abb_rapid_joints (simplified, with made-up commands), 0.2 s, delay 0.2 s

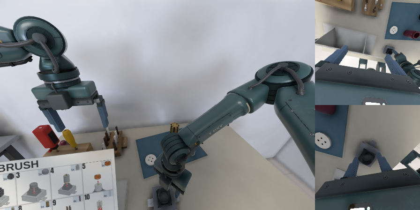R joints 112 25 -123 131 -90 59 148, 295 -84 88, 1 1 -100, -74 -68 -1, 54. L joints 127 43 -99 108 -59 97 -114, 384 162 331, 0 0 -100, 0 -100 0, 110. Torso joints 315. Base. Head -9 29. Camera 119 -13 529, 86 -13 -49, -15 -99 0
T_ROB_R: MoveAbsJ [112.0,24.8,-123.2,131.3,-90.0,59.2,148.2], v10, fine, tool0;
T_ROB_R: g_MoveTo 53.6;
T_ROB_L: MoveAbsJ [126.8,42.7,-99.0,108.4,-59.5,97.0,-114.5], v10, fine, tool0;
T_ROB_L: g_MoveTo 110.0;
Set_torso [315.2];
Set_base [0.0,0.0,0.0];
Set_head [-8.7,29.5];

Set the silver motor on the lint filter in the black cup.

T_ROB_R: MoveAbsJ [113.8,46.4,-125.9,131.2,-89.5,65.4,137.1], v500, fine, tool0;
Set_base [-0.3,-0.1,0.0];
